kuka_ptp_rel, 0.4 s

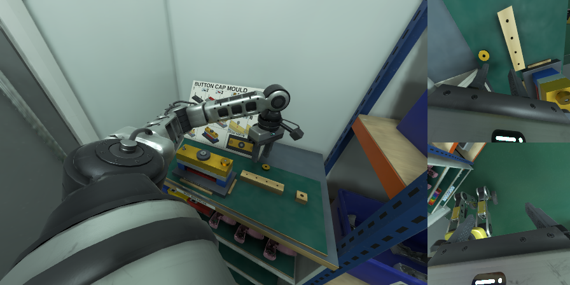R joints 151 89 -106 143 -51 114 -118, 200 -299 1053, 0 0 -100, 0 -100 0, 110. L joints 64 60 -54 104 80 -106 -56, 432 315 916, 0 0 -100, -100 7 0, 44. Torso joints 359. Base. Head 58 35. Camera 86 75 1249, 43 69 -58, 85 -53 0

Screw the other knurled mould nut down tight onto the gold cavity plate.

R: PTP_REL {A1 0.03, A2 -0.01, A3 0.03, A4 0.03, A5 0.06, A6 0.00, A7 0.05}
L: PTP_REL {A1 -0.94, A2 -6.70, A3 -0.58, A4 -9.58, A5 -5.31, A6 1.67, A7 22.42}
